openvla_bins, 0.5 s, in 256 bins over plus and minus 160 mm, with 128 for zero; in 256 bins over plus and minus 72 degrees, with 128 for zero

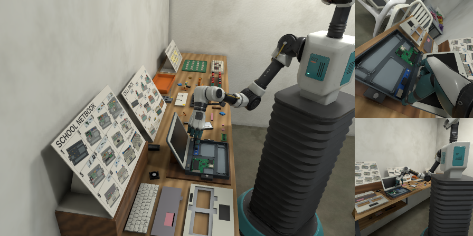R 96 102 1308, -14 85 51, -13 49 -86, 72, tips 15 -12 123, 15 105 124, 6 43 74, -10 40 66, -22 39 60. Base. Camera 810, 3 -87 -50

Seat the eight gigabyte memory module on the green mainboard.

169 110 153 128 130 126 139 128 138 129 128 117 129 128 128 128 128 128 128 128 128 128 128 128 128
